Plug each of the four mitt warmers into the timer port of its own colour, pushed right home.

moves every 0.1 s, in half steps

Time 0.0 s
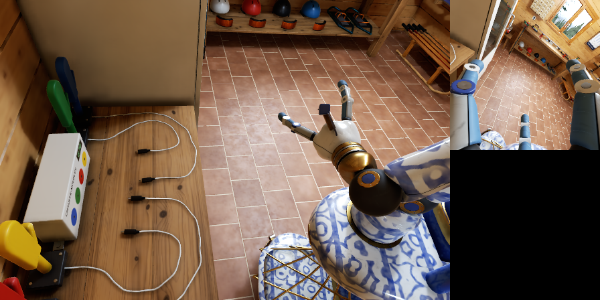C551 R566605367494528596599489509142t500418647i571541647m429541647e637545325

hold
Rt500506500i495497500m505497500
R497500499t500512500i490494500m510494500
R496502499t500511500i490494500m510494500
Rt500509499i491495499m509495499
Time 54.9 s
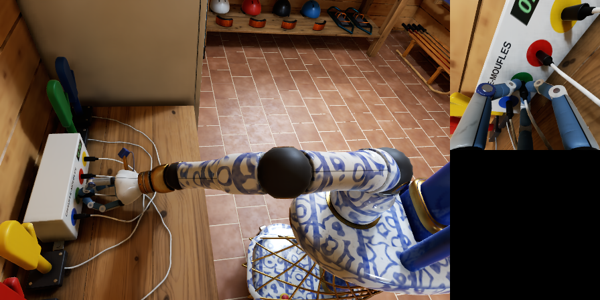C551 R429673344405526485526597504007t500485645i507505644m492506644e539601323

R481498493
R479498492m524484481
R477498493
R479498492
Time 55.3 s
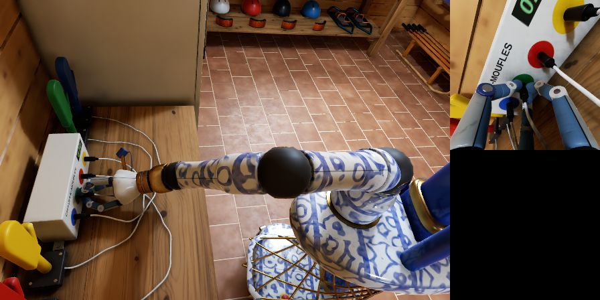C551 R428673344405526485526597504006t500486644i505507643m494509644e539601323

hold
R481500491
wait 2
R490500495t500509496i489491493m511490492
R497498497t500499500i499500500m501500500
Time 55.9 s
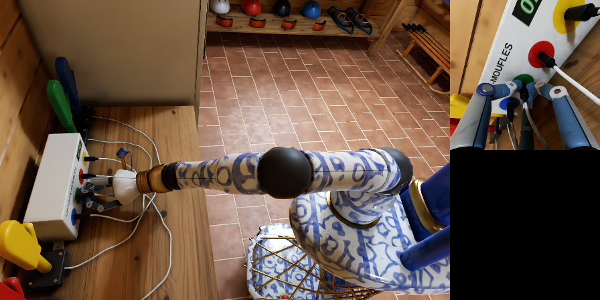C551 R428673344405526485525597504007t500486644i506508644m494510644e539601323

R497498499i500501500m499500500
R500498500t500498500i500500499m499500500
Rt500498500i501500499m498500499
R502498499t500497500i501500499m498500499
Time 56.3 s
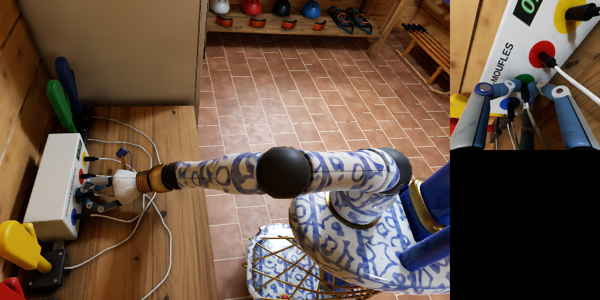C551 R428673344405526484525597504013t500484644i508510644m492512645e539601323

R508498500t500494501i509502500m491501500
R515496502499500498500t500494502i512502502m488502502
R517496501t500496502i511502502m490500502
R515496502501498497500i506501502
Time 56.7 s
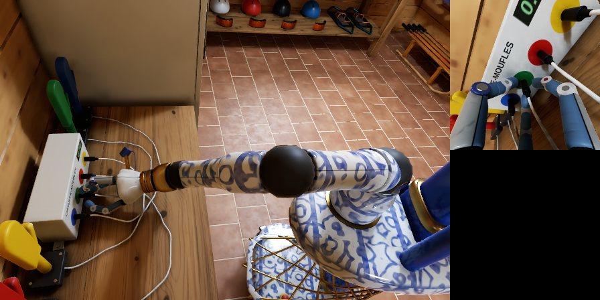C551 R431672344405526484526596504028t500478645i518512645m482513646e540599322

R510496499t500499501i502500501m498499501
hold
hold
Rt500502500i498499500m502498500
Rt500508500i494496500m507496500
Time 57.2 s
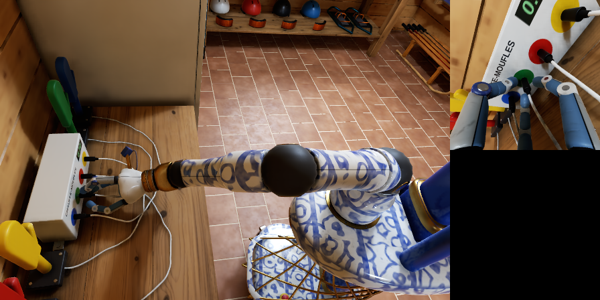C551 R432672344405527484527596505030t500478646i520512646m480512647e540598322

Rt500511500i490494500m510494500
Rt500503499i496497498m504497498
Rt500509496i487492494m513492493
R500500500t500501500i499499500m501499500
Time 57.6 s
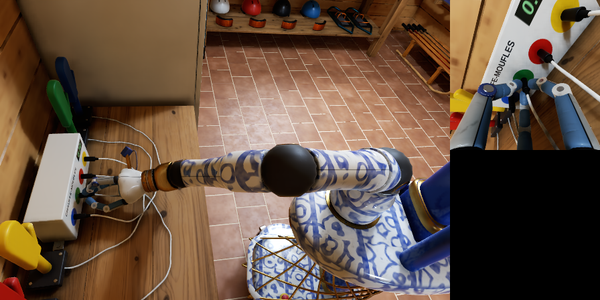C551 R432672344405527484527596505010t500488645i512506645m488505645e540598322

Rt500507498i490495496m510495496
Rt500514493i481490488m519490488
R498500501t500519489i474486481m526486481
R496500501i475487482m525487482
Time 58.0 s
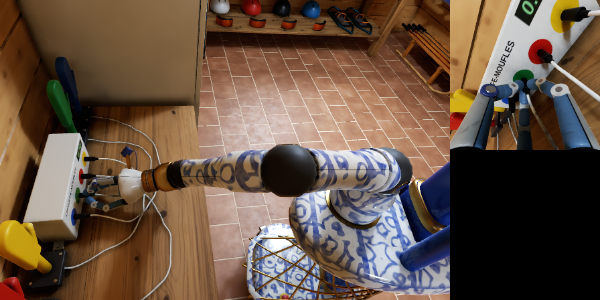C551 R432672344405527484527596505008t500490645i512506645m489505645e540598322

R494500500t500516490
R491500499
R486500496
R482500495t500515491
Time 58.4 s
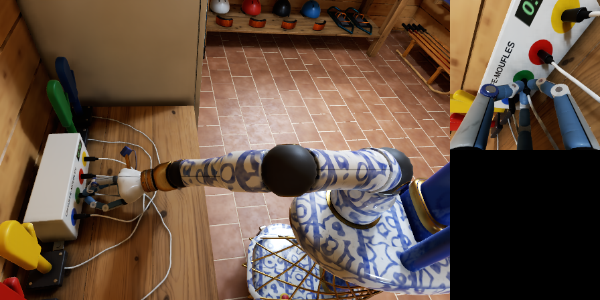C551 R431672344405527484527596505007t500491644i512507645m489505645e540598322

R479498494
R479498494
R481500493
hold
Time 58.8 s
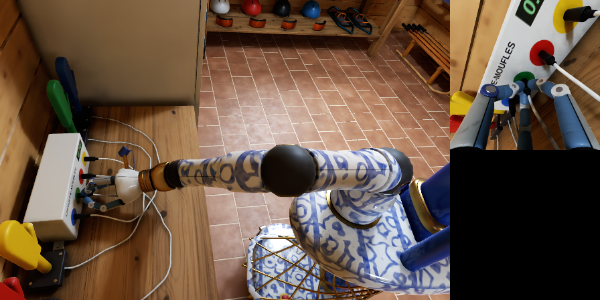C551 R430672344405528484527596505007t500491643i512507645m490506645e540599323

R484498495
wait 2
R491498497t500508496i487492493m513493493
R497498499t500499500i499500500m501500500
R499498498i501500500m499500500
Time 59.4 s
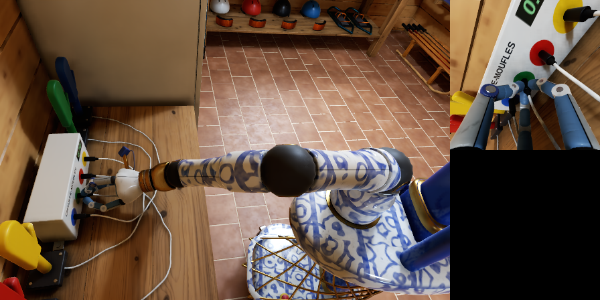C551 R430672344405528484527596505009t500491644i512508646m489506646e540599322

R500498500t500498500i501500500m499500500
Rt500498500i501500500m499501500
R502498499t500497500i501501499m498501499
R511496501t500492501i505503500m494504500
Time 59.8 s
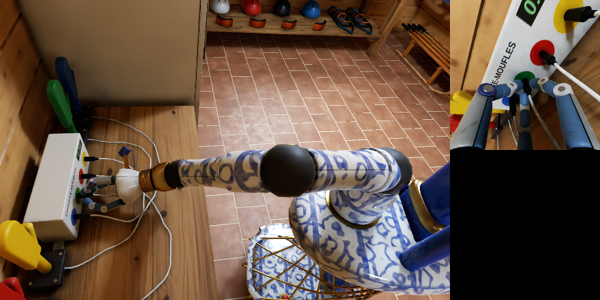C551 R430671344405527484527596505014t500488644i515509646m487507646e540598322

R520492502499500498500t500491502i507504500m493504500
R526482504501500489500i505503501m495504501
R531472505504500478500t500495502m496502501
R537458505505500469500t500491501i506503501m493504501
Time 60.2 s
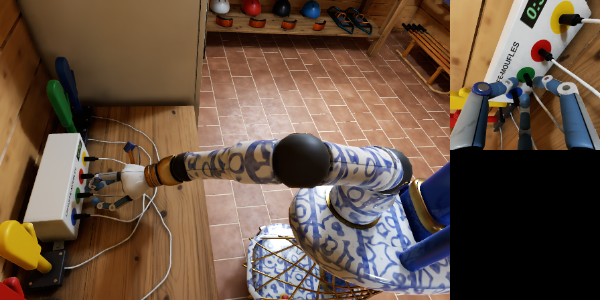C551 R437667345408537484537593506030t500478646i521512646m480511646e543591322

R541448504506500465500t500491501m493504501
R542446501505500463500
R542446499507500462500t500497500
R542448499507498462500i501501500
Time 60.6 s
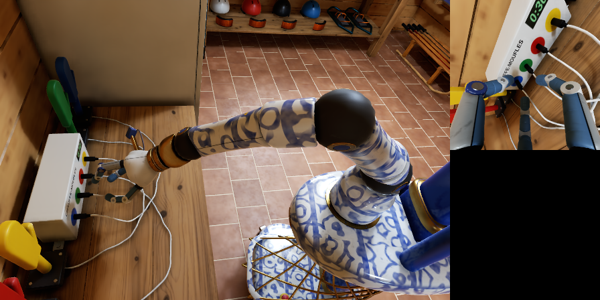C551 R446657345421560486559580510044t500470647i526515647m474515647e555572329

R540448500506498467500e547444538
R537452503505500469500e538466501
R536464501506500471500
R528476504505502475500
